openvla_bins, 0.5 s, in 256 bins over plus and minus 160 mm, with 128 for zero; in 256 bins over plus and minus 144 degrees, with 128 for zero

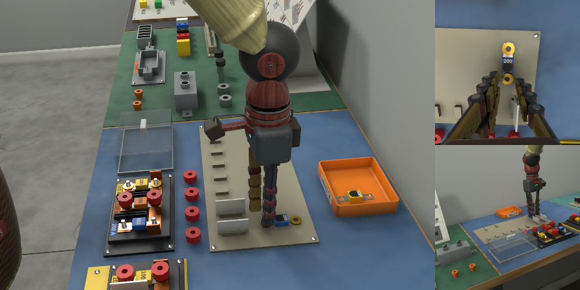R 80 104 784, 4 82 57, 15 56 -81, 25. Camera 583, -4 -82 -57

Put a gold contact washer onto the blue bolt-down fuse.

131 140 137 128 128 128 49
